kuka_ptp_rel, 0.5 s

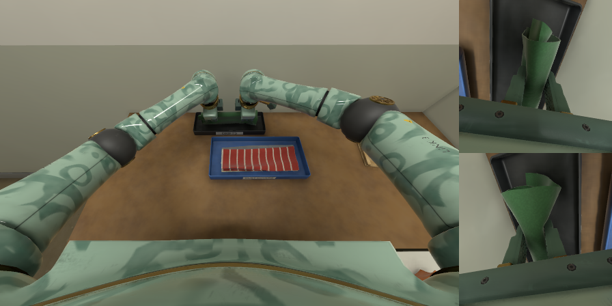R joints 80 13 -88 67 81 -80 -9, 630 -62 69, 37 4 -93, -93 -2 -37, 25. L joints 65 10 -60 68 66 -95 -14, 629 66 68, 37 -5 -93, 93 0 37, 27. Torso joints 324. Base. Head 0 58. Camera 142 0 545, 53 0 -85, 0 -100 0

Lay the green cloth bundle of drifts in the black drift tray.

R: PTP_REL {A1 -0.60, A2 -0.23, A3 0.08, A4 -0.43, A5 2.20, A6 -1.21, A7 -0.28}
R: GRIP(15.6)
L: PTP_REL {A1 -0.41, A2 -0.21, A3 0.20, A4 -0.40, A5 2.20, A6 -1.97, A7 0.46}
L: GRIP(18.4)
